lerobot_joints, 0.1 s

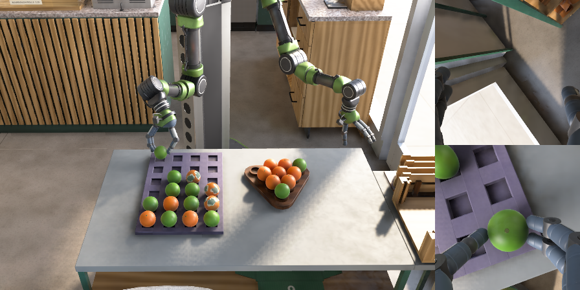R joints 65 -7 126 46 -96 82, 335 -548 816, 30 -40 -87, -81 -59 0, 43, tips 0 -31 145, 12 30 146, -12 30 146. L joints 0 25 72 0 -102 0, 687 221 704, 57 0 -82, -82 0 -57, 126, tips 0 75 145, 12 -74 147, -12 -74 147. Torso joints 510. Camera 1500 -1181 1781, -64 50 -59, 62 79 -1
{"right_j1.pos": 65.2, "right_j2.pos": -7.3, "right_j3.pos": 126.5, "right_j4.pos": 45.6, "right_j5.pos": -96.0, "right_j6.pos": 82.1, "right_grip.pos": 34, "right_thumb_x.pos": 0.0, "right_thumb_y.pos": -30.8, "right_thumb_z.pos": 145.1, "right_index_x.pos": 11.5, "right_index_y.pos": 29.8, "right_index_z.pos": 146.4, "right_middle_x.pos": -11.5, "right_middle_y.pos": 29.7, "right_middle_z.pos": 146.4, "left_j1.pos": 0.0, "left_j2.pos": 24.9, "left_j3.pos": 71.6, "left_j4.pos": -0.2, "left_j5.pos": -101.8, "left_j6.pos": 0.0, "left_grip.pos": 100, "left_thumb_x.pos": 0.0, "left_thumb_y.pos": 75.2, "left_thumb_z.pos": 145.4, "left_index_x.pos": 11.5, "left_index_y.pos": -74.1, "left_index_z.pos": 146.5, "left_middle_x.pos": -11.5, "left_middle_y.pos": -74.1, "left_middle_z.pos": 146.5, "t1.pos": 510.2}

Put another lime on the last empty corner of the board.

{"right_j1.pos": 61.7, "right_j2.pos": -5.0, "right_j3.pos": 128.1, "right_j4.pos": 50.1, "right_j5.pos": -100.9, "right_j6.pos": 81.9, "right_grip.pos": 23, "right_thumb_x.pos": 0.0, "right_thumb_y.pos": -25.5, "right_thumb_z.pos": 144.3, "right_index_x.pos": 11.5, "right_index_y.pos": 24.3, "right_index_z.pos": 145.4, "right_middle_x.pos": -11.5, "right_middle_y.pos": 24.1, "right_middle_z.pos": 145.4, "left_j1.pos": 0.0, "left_j2.pos": 24.9, "left_j3.pos": 71.5, "left_j4.pos": -0.2, "left_j5.pos": -101.8, "left_j6.pos": 0.0, "left_grip.pos": 100, "left_thumb_x.pos": 0.0, "left_thumb_y.pos": 75.2, "left_thumb_z.pos": 145.4, "left_index_x.pos": 11.5, "left_index_y.pos": -74.1, "left_index_z.pos": 146.5, "left_middle_x.pos": -11.5, "left_middle_y.pos": -74.1, "left_middle_z.pos": 146.5, "t1.pos": 510.2}
